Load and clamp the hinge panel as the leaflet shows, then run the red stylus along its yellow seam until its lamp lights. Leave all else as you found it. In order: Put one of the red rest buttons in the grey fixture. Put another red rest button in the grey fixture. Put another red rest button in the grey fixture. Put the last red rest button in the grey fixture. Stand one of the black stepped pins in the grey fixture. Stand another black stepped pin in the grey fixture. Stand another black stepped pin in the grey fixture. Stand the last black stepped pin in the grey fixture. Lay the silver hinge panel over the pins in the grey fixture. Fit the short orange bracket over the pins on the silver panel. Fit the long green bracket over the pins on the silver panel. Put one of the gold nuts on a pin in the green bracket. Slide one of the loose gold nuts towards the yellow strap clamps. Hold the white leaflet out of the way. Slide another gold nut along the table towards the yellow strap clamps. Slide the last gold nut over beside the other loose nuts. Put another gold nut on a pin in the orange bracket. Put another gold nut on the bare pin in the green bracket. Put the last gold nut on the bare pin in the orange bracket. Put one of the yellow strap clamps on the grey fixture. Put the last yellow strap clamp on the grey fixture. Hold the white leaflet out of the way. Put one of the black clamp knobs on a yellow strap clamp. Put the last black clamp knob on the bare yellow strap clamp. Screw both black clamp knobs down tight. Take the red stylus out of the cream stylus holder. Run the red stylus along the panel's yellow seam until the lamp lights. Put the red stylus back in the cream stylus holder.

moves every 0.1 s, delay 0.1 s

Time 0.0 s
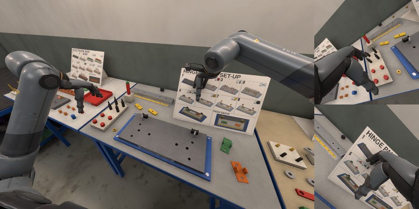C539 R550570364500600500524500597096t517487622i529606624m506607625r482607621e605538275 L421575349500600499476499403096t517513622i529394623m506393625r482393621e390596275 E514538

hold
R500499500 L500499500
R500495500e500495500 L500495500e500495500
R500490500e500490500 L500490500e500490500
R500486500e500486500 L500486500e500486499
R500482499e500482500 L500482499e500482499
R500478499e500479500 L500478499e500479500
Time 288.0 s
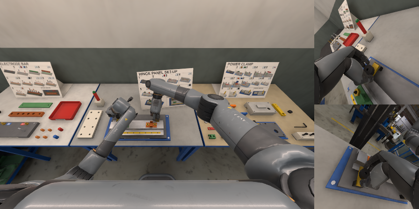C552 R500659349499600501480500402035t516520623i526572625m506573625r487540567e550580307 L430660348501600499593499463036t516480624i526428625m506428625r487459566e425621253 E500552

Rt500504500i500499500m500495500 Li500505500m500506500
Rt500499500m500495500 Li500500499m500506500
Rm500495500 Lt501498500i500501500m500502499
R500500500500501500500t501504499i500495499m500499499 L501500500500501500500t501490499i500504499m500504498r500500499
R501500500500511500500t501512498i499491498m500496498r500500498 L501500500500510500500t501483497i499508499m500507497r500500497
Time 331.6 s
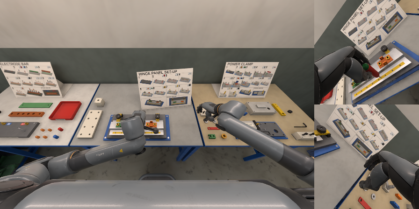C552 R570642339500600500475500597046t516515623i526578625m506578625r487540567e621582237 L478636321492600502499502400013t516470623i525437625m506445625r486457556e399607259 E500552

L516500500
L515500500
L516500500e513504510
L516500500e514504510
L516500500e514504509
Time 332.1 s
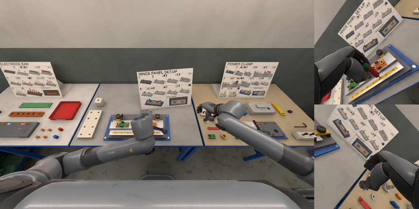C552 R570642339500600500475500597046t516515623i526578625m506578625r487540567e621582237 L487636321492600503499502400013t516470623i525437625m506445625r486457556e407611264 E500552

L516500499e514504508
L516500500
L516500500
L516500500
L516499500
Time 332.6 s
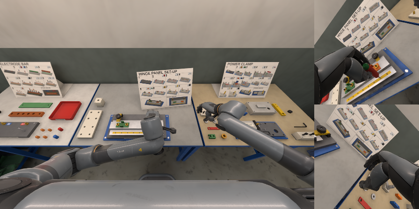C552 R570642339500600500475500597046t516515623i526578625m506578625r487540567e621582237 L495636321492600502499502400013t516470623i525437625m506445625r486457556e415613268 E500552

L516500500
L516500500
L516500500
L516500500
L516500500
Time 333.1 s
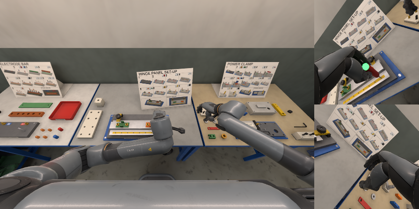C552 R570642339500600500475500597046t516515623i526578625m506578625r487540567e621582237 L504636321492600502499502400013t516470623i525437625m506445625r486457556e423615271 E500552

L516500500
L514500500e512499507
L508500500
hold
hold
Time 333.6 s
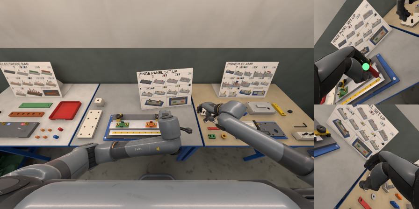C552 R570642339500600500475500597046t516515623i526578625m506578625r487540567e621582237 L510636321492600502499502400013t516470623i525437625m506445625r486457556e430615274 E500552

L500500500
L500498500
L500489500
L499478500
L494466503
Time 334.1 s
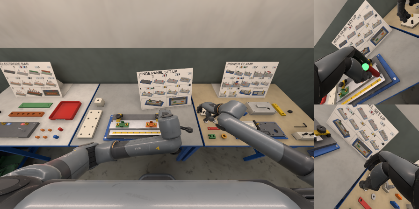C552 R570642339500600500475500597046t516515623i526578625m506578625r487540567e621582237 L510633321492600502499502400013t516470623i525437625m506445625r486457556e430615274 E500552

L486461507
L473468514t503481494i499516494m500503499
L460479521500501499500t504479493i499517494m500504498e470492499
L452490524499502498500t504477492i498518493m500505498e460492491
L450497525499502498500e459492485
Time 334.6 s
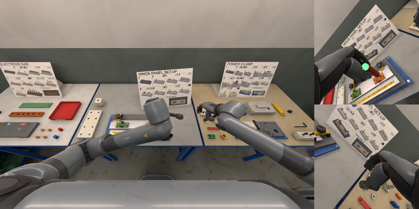C552 R570642339500600500475500597046t516515623i526578625m506578625r487540567e621582237 L497618328493600502498502400013t516470623i525437625m506445625r486457556e425612277 E500552

L450500525500502498500t504475492i498520493m500506498e461492482
L452500524e464491482
L452499524500501498500
L452499525500501498500
L451500525500502498500
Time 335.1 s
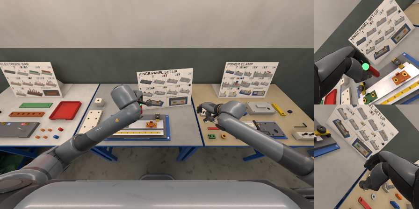C552 R570642339500600500475500597046t516515623i526578625m506578625r487540567e621582237 L471618341497600501495501400012t517469624i525437625m506446625r486457556e405608268 E500552

L450500525
L450499525500501499500
L451499525500502498500
L452500525
L451499525500501499500
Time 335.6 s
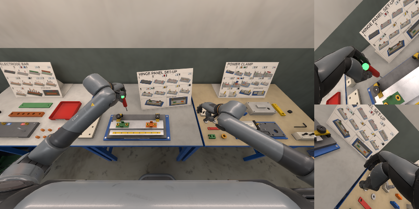C552 R571642339500600500475500597046t516515623i526578625m506578625r487540567e621582237 L445618355501600500491501400012t517469624i525436625m506446625r486457556e394602261 E500552

L451499525500501498500
L451499525500502498500
L451500525500502498500
L451499525
L451499525501501499500
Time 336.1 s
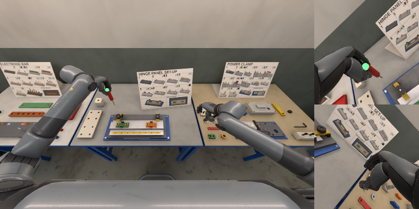C552 R571642339500600500475500597046t516515623i526578625m506578625r487540567e621582237 L419618368504600500488500401012t517469624i525436625m506446625r486457556e389595261 E500552

L451499525501502499500
L451499525500502498500
L451499525500501498500
L451500525500501499500
L452503524500501499500
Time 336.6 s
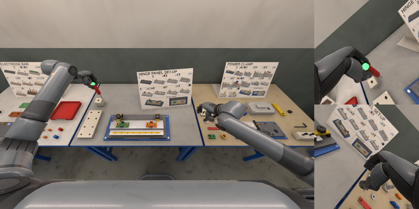C552 R571642339500600500475500597046t516515623i526578625m506578625r487540567e621582237 L393618382508600499485501401012t517469624i525436625m506446625r486457556e388588270 E500552

L456510522500501499500
L463518519500501499500
L477521512
L491520505
L498512500
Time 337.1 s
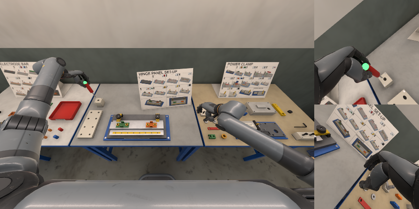C552 R571642339500600500475500597046t516515623i526578625m506578625r487540567e621582236 L374626391511599499483500402012t517469624i525436625m506446625r486457556e394580285 E500552

L500503499
hold
hold
L508508497502501503500
L514517494503501505500
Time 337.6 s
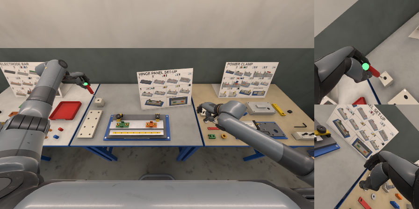C552 R570642339500600500475500597046t516515623i526578625m506578625r487540567e621582237 L374628392509600499483501402012t517469624i525436625m506446625r486457556e395580286 E500552

L512526494502500504500t503476491i498521491
L505528497
L501530499
L500528501
L500521501
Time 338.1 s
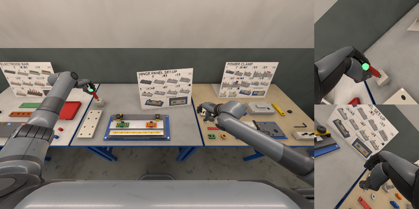C552 R571642339500600500475500597046t516515623i526578625m506578625r487540567e621582237 L378643390505600502482502402012t516470623i525437625m506446625r486457556e396588281 E500552

L500514500
L500506499
Lt503482494i499516494m500504498
Lt501494499i500506499m500501500
Lt500501500i500499500m500499500
